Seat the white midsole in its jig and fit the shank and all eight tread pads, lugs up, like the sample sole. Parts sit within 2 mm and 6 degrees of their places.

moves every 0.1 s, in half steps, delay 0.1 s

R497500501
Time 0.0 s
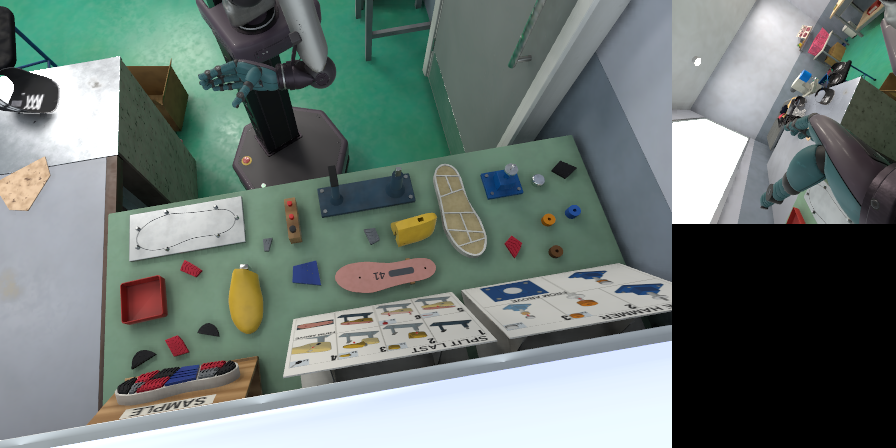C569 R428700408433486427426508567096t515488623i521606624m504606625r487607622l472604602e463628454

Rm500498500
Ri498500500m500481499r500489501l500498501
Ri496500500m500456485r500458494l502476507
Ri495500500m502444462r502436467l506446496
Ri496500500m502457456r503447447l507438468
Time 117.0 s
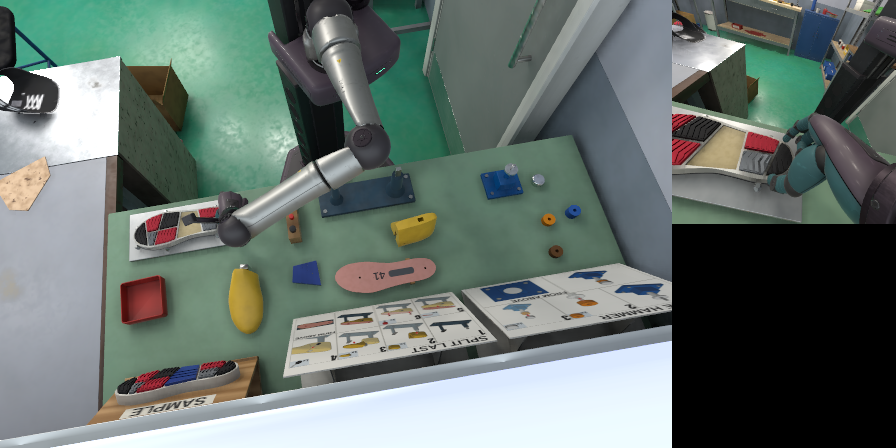C569 R411772361460592498498501600037t515512624i515583626m507544563r490542556l478541551e511703373

R535458485497474518500m500501507r500498507l501498506
R556472476496460528500m500500506r500499504l500500503
R569482470493448536500m500500505r500500504l500500503
R576488467491442535500m500499504r500500502l500500502
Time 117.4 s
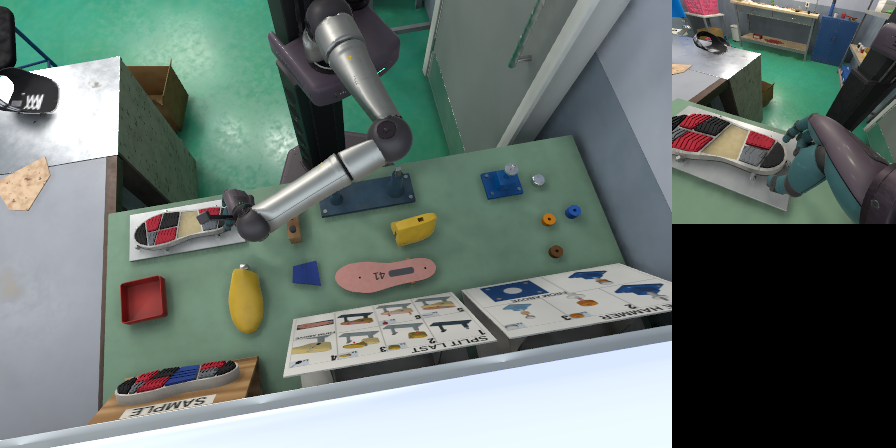C569 R419767357449585487477501597037t515511624i515582626m507544572r490541563l478540557e529705380

R578488463491438529500r500500502
R580490462493434519500r500500502
R580490457497430509500r500500502l501500501
R581490455499428502500r500499501
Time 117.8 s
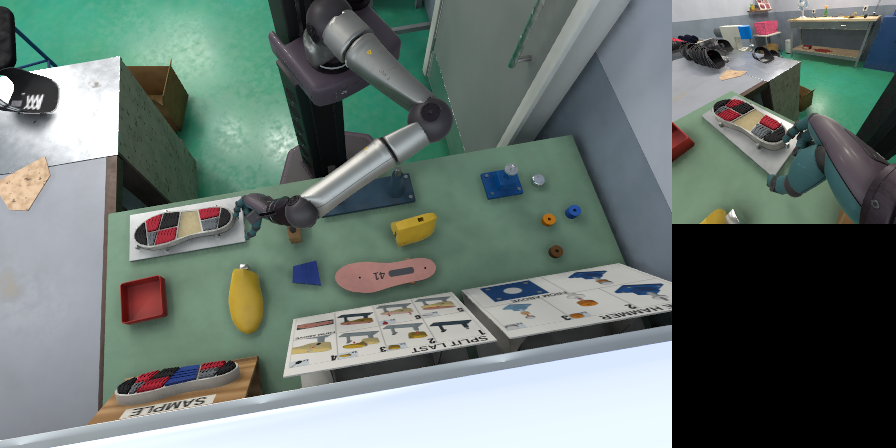C569 R433765349448577463442500581037t515511624i515582626m507544574r490541565l478540558e549707394

R581488453501428498500r500499501e559444560
R581490453503428497500l500499501
R579492453503428499500
R577496454510430497500
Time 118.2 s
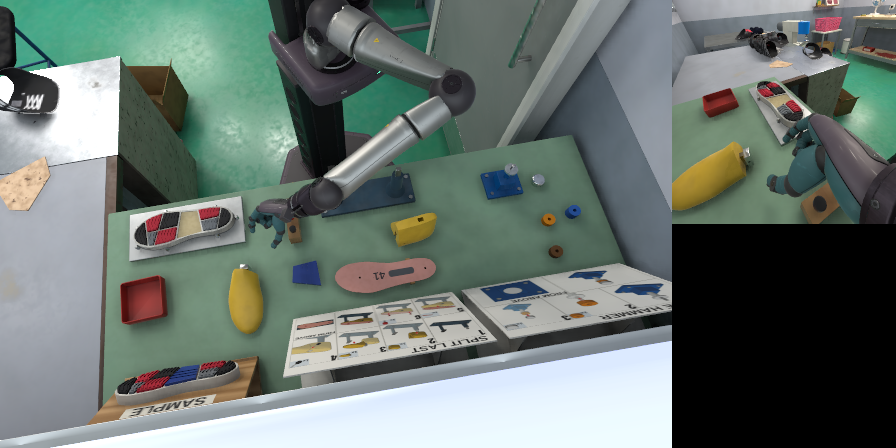C569 R448763340470578446413500549037t515511624i515582626m507544574r490540566l479539560e557695404

R571502452520434492500
R567508452531438490500
R563514451539442493500
R560526454540446496500
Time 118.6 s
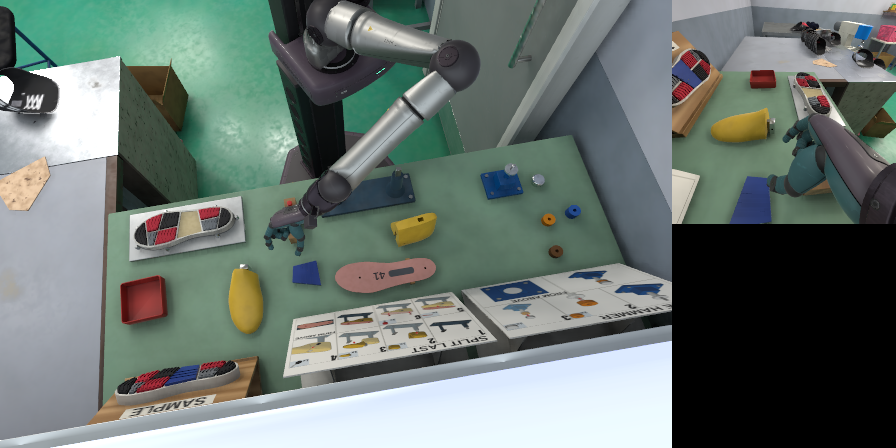C569 R461765332493587452401499513037t515511624i515582626m507544574r490540566l479539560e552676403

R551542459537452497500
R539552470529464498500
R522552482517480500500
R508540495
